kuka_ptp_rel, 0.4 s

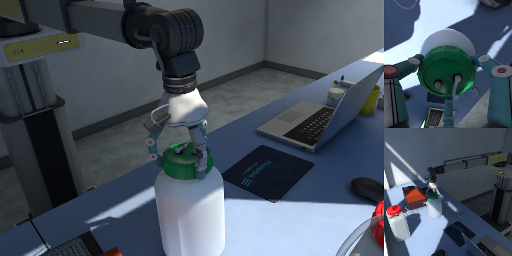R joints -1 269 239 0 -90 -168, 999 9 230, 0 -1 -100, -98 20 -1, 90, tips 0 -55 146, 44 26 146, -45 28 146. Torso joints 896. Camera 1446 -327 593, -69 55 -47, 65 76 -7

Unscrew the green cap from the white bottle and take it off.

PTP_REL {A1 0.02, A2 0.1, A3 0.1, A4 0.03, A5 0.02, A6 -0.19}
GRIP(75.3)
SET_torso({t1 31.5})
